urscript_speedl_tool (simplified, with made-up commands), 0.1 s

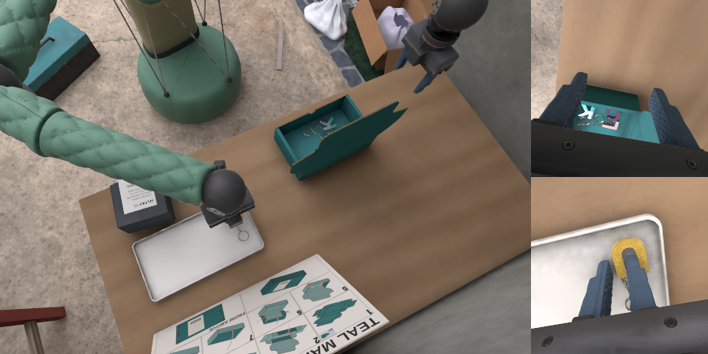R -66 831 188, 0 100 0, 90 0 44, 17. L 360 672 494, 0 100 0, 47 0 -88, 66. Base. Camera 849, 2 94 33, 100 -2 0

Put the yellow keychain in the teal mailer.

right: speedl(in_tool([0.000, 0.000, 0.000, 0.00, 0.00, 0.00]), a=5)
right: rq_move(226)
left: speedl(in_tool([0.000, 0.000, 0.000, 0.00, 0.00, 0.00]), a=5)
left: rq_move(102)
set_base([0.000, 0.000, 0.00])
